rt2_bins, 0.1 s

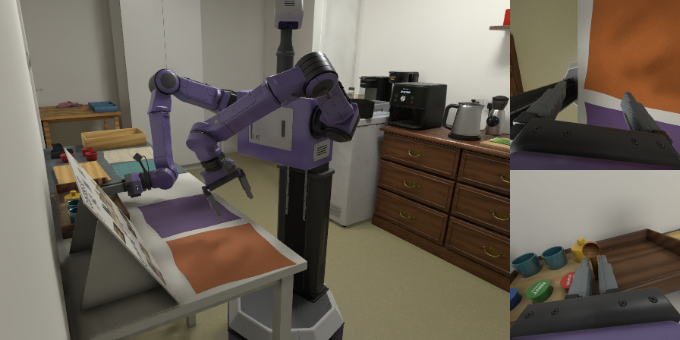R 591 -346 60, 88 -47 -12, -47 -88 0, 17. L 429 113 93, -31 24 -92, 83 -40 -38, 94. Base. Camera 1108 788 503, -72 -63 -31, -66 75 1

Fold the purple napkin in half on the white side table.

0 128 128 128 128 128 128 210 133 114 133 120 117 133 0 128 128 128
